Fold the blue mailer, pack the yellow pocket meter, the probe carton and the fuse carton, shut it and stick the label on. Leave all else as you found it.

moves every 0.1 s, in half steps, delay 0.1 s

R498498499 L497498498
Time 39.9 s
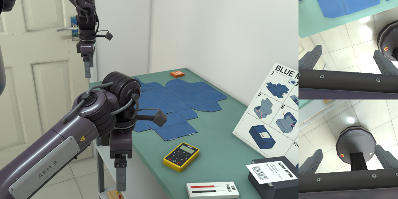C528 R483625384499600500507500400110e427600319 L437624537500600500507500400110e402504489

L497500493
L498506479496500499500
R498500496 L496514456486498500500
L495526426476496500500
L496534396467496499500
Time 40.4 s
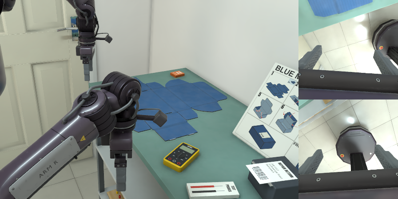C528 R483625384499600500507500400110e427600319 L437628528500599489509489401110e402506490

L500536366457496499500e492536509
L503530340448494501500e489542509
L506520318443496502500e492548509
L512506317443498502500e497550508
L529496341453500502500e502548508
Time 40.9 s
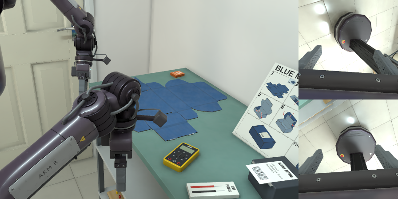C528 R483625384499600500507500400110e427599319 L439635484500583444513444418110e399516491

L547492379468502497500e507544507
L558490401480504494500e508540506
R498498499 L565492409487504494500e515540503
L567498410493504495500e523548501
L570502412498506496500
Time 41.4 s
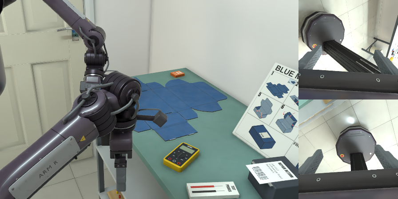C528 R483625384499600500507500400110e427599319 L458634453501571429507429430110e402527493

L574498410502508497500
L571494411504508498500
L568488411507508500500e558532494
L555486416513506506500e569520492
L552482421518504512500e578516486
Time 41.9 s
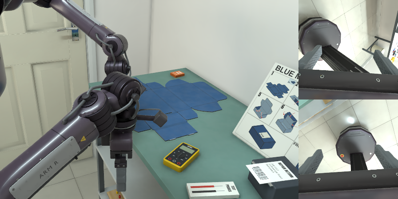C528 R483625384499600500507500400110e427600319 L476632430494576435504435424110e416537491

L542480432523504513500e583510482
L536478447526504511500e575500479
L534474461532502507500e575492476
L534472472534502504500e574480473
L534470482534502499500e571472471
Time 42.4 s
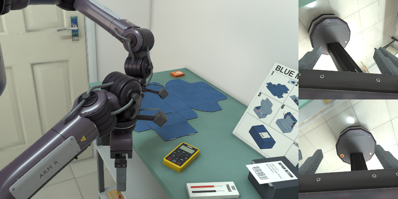C528 R483625384499600500507500400110e427599319 L487626418486590459506459409110e437536485

L535470492534500497500e561470471
L533468498532500493500e555466472
L531466504530500492500e544462472
L530466509528498490500e539460471
L528470509527498489500e534466475
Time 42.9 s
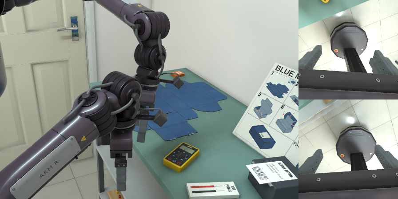C528 R483625384499600500507500400110e428600319 L496617420493599487506487401110e450525478

L523472509521498490500e526470479
Re501496503 L519476508517498492500
L514482507515498493500e516482484
L508486503509498494500
L503490499
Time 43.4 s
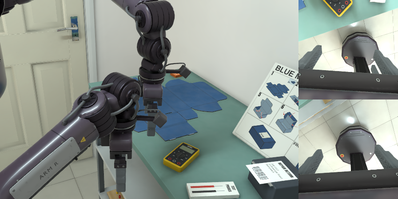C528 R483625384499600500507500400110e428600319 L501612422500600499507499400110e455519474

L498496499
hold
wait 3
L496498495
hold
L496498495
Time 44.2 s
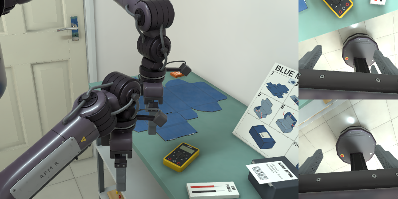C528 R483625384499600500507500400110e427600319 L501612421500600499507499400110e455519474

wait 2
L498498499
R499498497
R506496499501498496500
R518492498501496488500
R531486497499496480500
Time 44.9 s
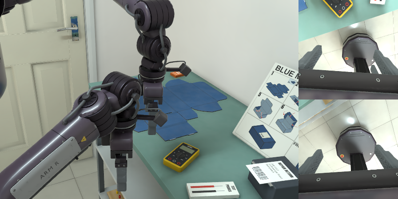C528 R485624384502600500508500400110e429600318 L501612421500600499507499400110e455519474

R546480497499492473500
R557472498499488466500e541488472
R565464501499486458500e548484465
R567456505500482454500e557480459
R569450506501476452500e564476452
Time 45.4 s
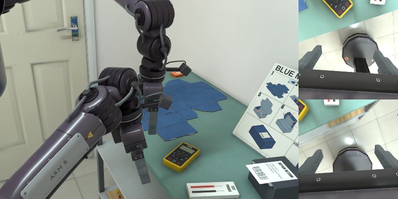C528 R502616385538593501519494402110e442597309 L501612421500600500507500400110e455519474

R565446508501472452500e569468445
R558448508500468454500e570460441
R548450508502466458500e569450438
R536460510502464465500e568440440
R521476515504464476500e565434445
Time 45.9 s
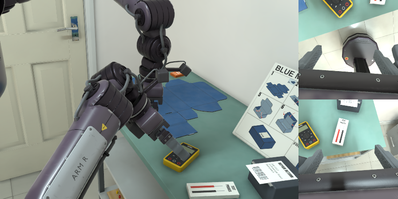C528 R517603388569569520543482412110e461584292 L501612421500600499507499400110e455519474

R509494516508466488500e558428450
R499512509509470501500e553424454
R492528490506474512500e546420458
R492540465501482523500e540416459
R492544441496490531500e532414461
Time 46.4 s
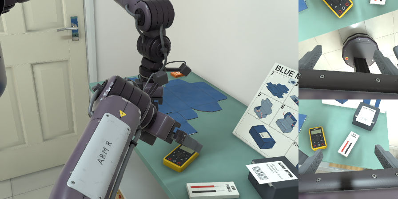C528 R518608387559570540565488425110e475562279 L501612421500600499507499400110e455519474

R492544417492500536500e523414460
R492540395488510538500e514416461
R492530381484518540500e508420464
R490520374484524540500e499426466
R488510373483532539500e498428472
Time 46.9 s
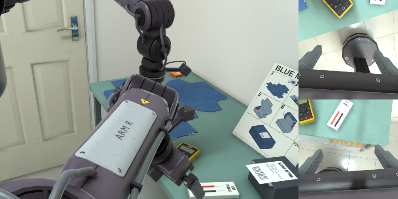C528 R517617358534590527558502419110e478539267 L501612421500600500507500400110e455519474

R484500375484536538500e493434475
R482492385485538533500e491442474
R478486398487538530500e490454483
R476482411487536525500e487462484
R478482426490532522500e491468492
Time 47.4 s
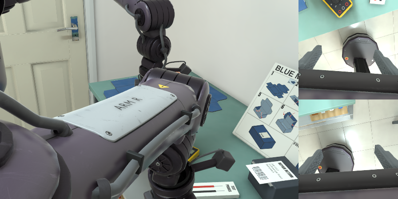C528 R512615327510599506525503403110e474524260 L501612421500600500507500400110e455519474

R481482443490526518500e493472493
R485484458494520513500e495478497
R488490472496514509500
R492494487498508503500
R495498497
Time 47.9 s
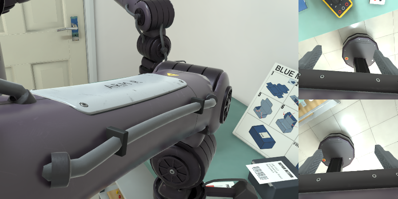C528 R508612317500600500507500400110e471519257 L501612421500600500507500400110e455519474

hold
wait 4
R496498499
hold
hold
hold
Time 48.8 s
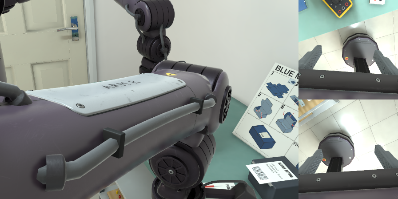C528 R508612317500600500507500400110e471519257 L501612421500600500507500400110e455519474

B501502501
B502508504
B504516508
L498500506500500500500 B506524512
L498502511 B508532516
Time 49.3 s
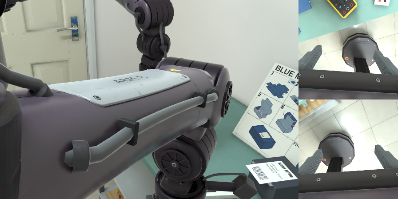C528 R511612328500600500510500400110e475519266 L500612432500600500510500401110e454519482

B509538519
B510544521
B511549524
B512553526
B513556528
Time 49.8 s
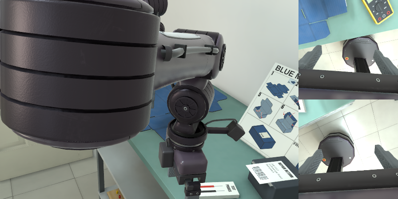C528 R516612362500600500518500402110e486519299 L497612465500600500518500402110e446519512

B514560529
B514562531
B514563531
B514563531
B514562531
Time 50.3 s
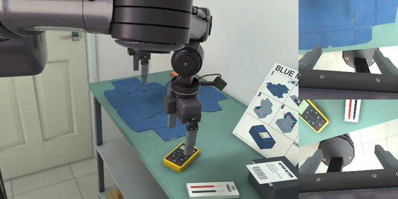C528 R519612417500600500531500405110e497519345 L487612517500600500531500405110e432519553

B513560530
B513557528
B513554526
B512549524
B510543522
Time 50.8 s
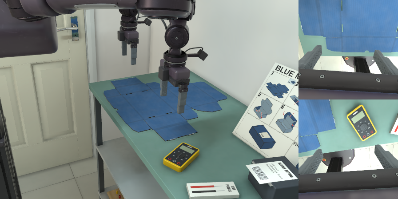C528 R517612457500600500539500408110e502519388 L476612553500600500540500408110e415519588

B509538519
B508532516
B506525512
B504517509
B502509505
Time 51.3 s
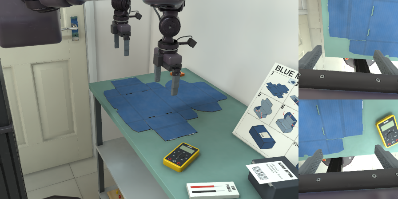C528 R514612482500600500545500411110e503519411 L467612575500600500545500411110e405519605

hold
hold
hold
hold
hold
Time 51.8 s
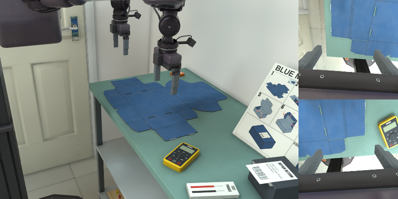C528 R514612480500600500545500411110e503519412 L467612574500600500545500411110e405519606

hold
R497506501e502508504 L497506501e504506498
R498520496e502522504 L498520496e504522498
R498536496e502538504 L498534496e504538498
R499546497e501546506 L499546497e506546499
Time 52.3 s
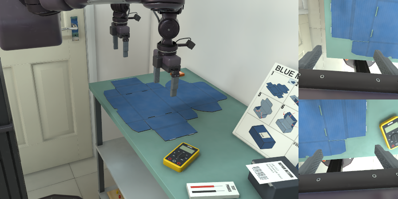C528 R514617481500600500545500411110e503524412 L467617574500600500545500411110e405523606

R498552499e503550507 L500552500e506550499
R497548501e503546507 L498548499e506546499
R497538501e501540506 L498538499e504540498
R498528499e501536503 L496528499e501538498
R497514498e501526503 L497514498e500524500
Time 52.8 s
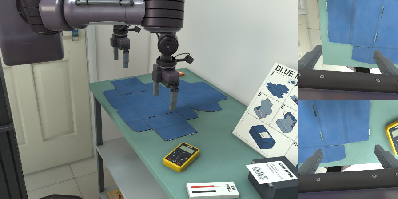C528 R514629481500600500545500411110e503536412 L467629575500600500545500411110e405536606

hold
hold
hold
hold
R486510493500500500460 L486510493500500500460
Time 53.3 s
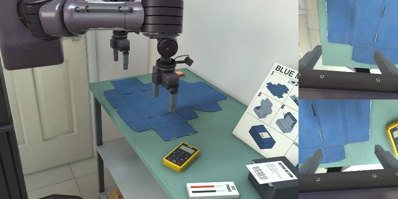C528 R514630481500600500545500411110e503537412 L467630574500600500545500411110e405536606

R473520486500500500460 L473520486500500500460
R470524484500500500460 L470524484500500500460
R470524487500500500460 L471524482
R474528489500500500460 L474528485
R475530490500500500460 L477530487
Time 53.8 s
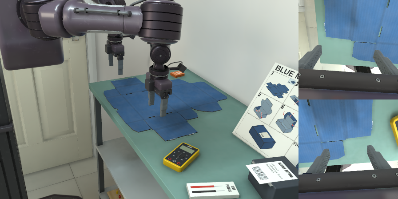C528 R507636478500600500545500411070e502541409 L460636571500600500545500411110e402540607

R478532490500500500460 L480532486
R481534492500500500460 L480534486500500500460
R485534494500500500460 L484534489500500500460
R486536495500498500465e504514505 L487536491501500498460
R489538495e502512508 L490538493501500498460e514514497
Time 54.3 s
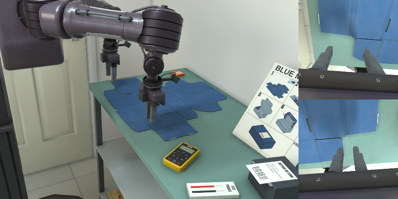C528 R502647476500600500546500411000e503545409 L455647567500600500545500411043e402545607

R492538497e504514512 L492538494500500500460
R495538497 L495536497500500500464
R495536497 L495536497
R496528499 L497528498
R498518499 L498518499
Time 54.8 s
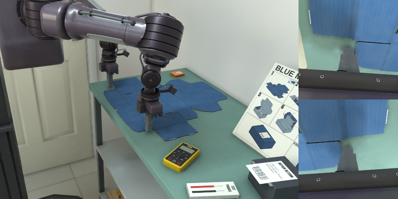C528 R501657475500600499546500411000e503549412 L455657567500600500545500411000e405549606

R498512499 L500512500
R497510498 L498510499
R497510498 L498510499
hold
hold
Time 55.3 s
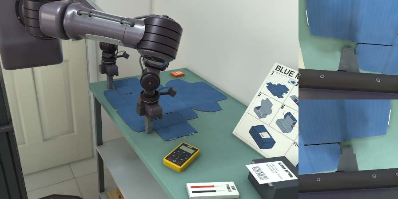C528 R501657475500600500545500411000e503550412 L455657567500600500545500411000e405549606

R495508504 L499508494
R492506509 L502506489
R488502514502500501500 L505502486
R486498517 L506500480
R490490510 L504492483
R494482505 L502482487
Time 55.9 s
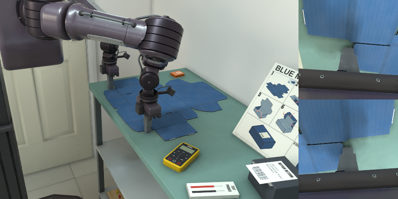C528 R500657477500600499545499411000e504550413 L455657566499600501545502411000e407550605

R493476507 L503476488
R492474509 L505474486
R491472513 L506472485
R490470518e504484512 L507470483
R488470521 L509470480
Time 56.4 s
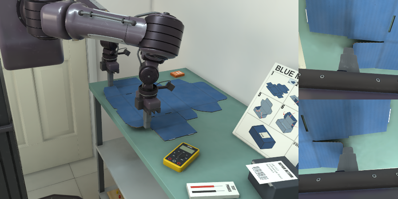C528 R499651478500600499545499411000e504547414 L456651564499600502545502411000e407547605

R489476519 L509474480
R498494503 L501492496
R506512487 L493512514
R509526480 L489528519e485504507
R507534483 L490534515
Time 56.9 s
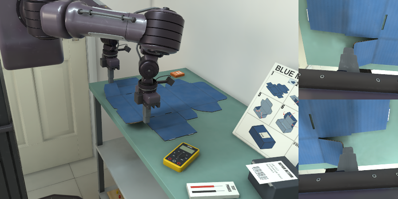C528 R500650477500600500545500411000e503547412 L456651565500600500545500411000e405547606

R502534489 L493534507
R499530494 L496530502
R495518504 L501516496
R493502510 L503502488
R494484513e505490518 L503486488
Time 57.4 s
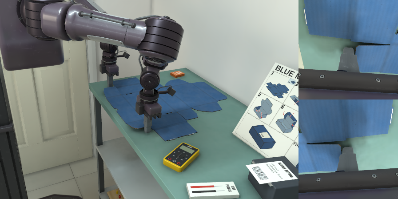C528 R500657477500600500545500411000e503551413 L455657565500600500545500411000e407549605

R492472512 L505472486
R488464518 L509464480
R486462524 L512462472
R483464532 L515464464497500498500
R478470539505500503500 L518468459495500497500
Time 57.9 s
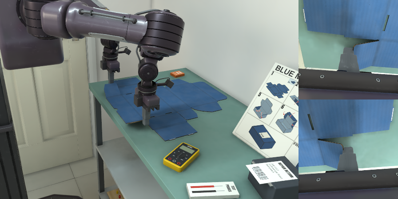C528 R497648482500600500545500411000e504546416 L458647560500600500545500411000e409546605

R476476546513500506500 L522478454487500494500
R474486548522500510500 L524486451478500490500
R474494548527500514500 L522494450473500486500
R473500547529500515500e493512478 L521500449471500485500e477514509
R475510543527500514500 L518510452473500486500e485516504
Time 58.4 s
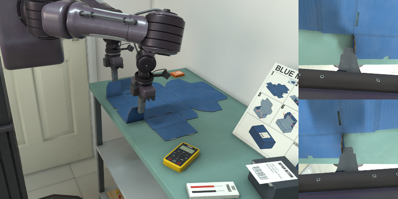C528 R491645495490598519544522413000e504548413 L464645547510598481544479413000e406548606

R477520540524500511500 L519520458477500487500
R481528535515500506500 L518528464486500493500
R484534530506500502500 L513532470
R488534521 L510534478498500499500
R492528512 L505528486
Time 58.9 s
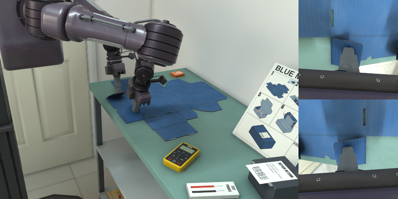C528 R486652504485594530542534416000e504555416 L469651539515594470542466416000e409554604

R501494491498500499500 L494494505502500501500
R509458472495500497500 L483458525506500502500
R518450456487500494500e500462486 L476450542514500505500
R523460445478500490500e504458498 L472462551522500510500
R530480438473500486500 L470480562527500514500
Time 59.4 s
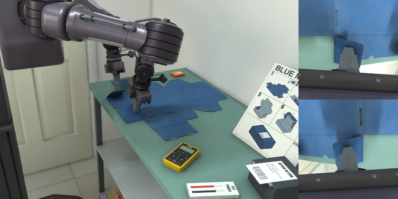C528 R490645496489597521544524413000e503549413 L465645546511597479544477413000e406549606

R539496437471500485500 L474496567527500514500e516478494
R562498460480500491500 L503498573519500511500e519480494
R584496487489500495500 L538496575512500508500
R594498508493500495500 L563496570507500505500
R595498521495500497500e513490548 L572498564
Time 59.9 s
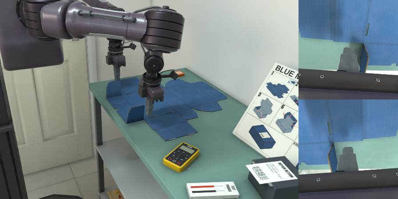C528 R506644488497600506545506411000e505545417 L468644564503600494545494411000e410544604

R594498526 L576500559504500501500
R592498529497500498500 L577500558504500501500
R590502528497500498500 L576502555504500501500e561498464
R591504526497500498500 L575502556504500501500
R592508522495500497500 L576504559504500501500
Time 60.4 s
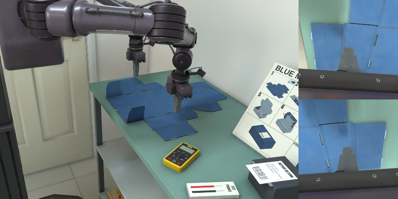C528 R533645496498600502545503411000e507545434 L490645581501600497545497411000e425544596

R585508517 L565508557506500502500
R552504509499500497500 L538504536
R514500500499500497500
hold
L494496498
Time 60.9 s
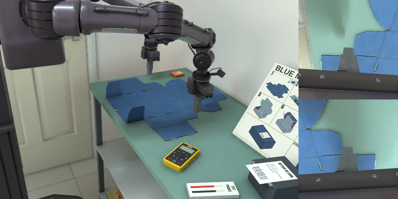C528 R548647499499600500545500411000e506547444 L502646591500600500545500411000e432546590

hold
R500504500 L498504499
R499520502 L498520499
R497534501e496518524 L498536499
R496540499 L497542498
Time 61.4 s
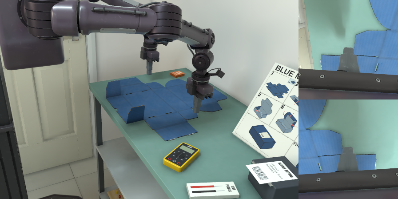C528 R548649499500600500545500411000e506549446 L501649591500600500545500411000e434549589

R497538501 L497540498
R497530498 L498528499
R496518499 L498516496
R495506504 L498506492
R493500507 L501502488
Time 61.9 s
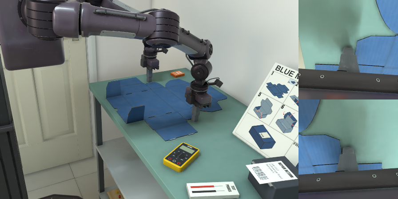C528 R548657500500600500545500411000e505553448 L502657590500600501545500411000e435553587

R490500510 L502502487
R492498509 L503500485
R494490505 L503492485e510496490
R495482504 L503482485e507488493
R493476507 L502476487
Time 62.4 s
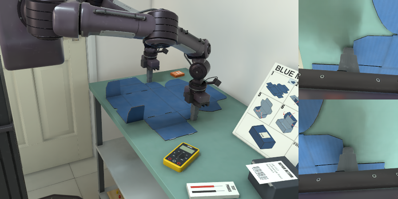C528 R547656501500600499545499411000e505552449 L502656589499600501545501411000e436552586

R489474509 L503474485
R489472512 L504472483
R489470516 L506470480
R486470520 L509470477
R486474520 L509474477
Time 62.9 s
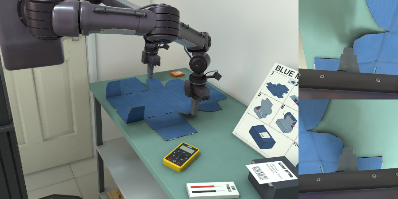C528 R546649503501600499545499411000e505549448 L503649588499600502545502411000e436548587

R495492504 L500492493
R503512485 L492512512
R506528480 L489528516
R505534482 L490534515
R502534487 L490534508
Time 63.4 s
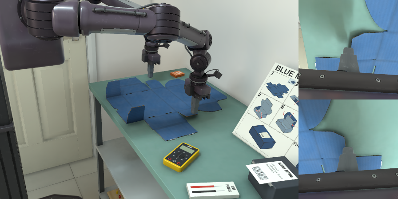C528 R547653501500600500545500411000e505551447 L502653589500600500545500411000e435550587

R499530494 L494528501
R495516504 L499516494
R492500509 L502500489
R492484509e497488515 L502484487
R490470510 L503472485
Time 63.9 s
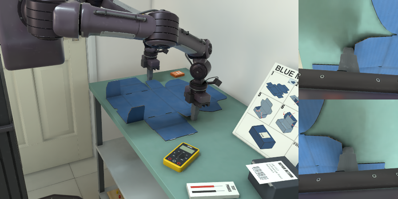C528 R547656502500600500545500411000e505552449 L503656589500600501545501411000e435552586

R486462517 L506462477
R483460525 L510460471498500499500
R480464532 L515464464e517484482
R477470537506500502500 L517470458494500498500e517486482
R475478543514500507500 L521478451486500493500e506496495
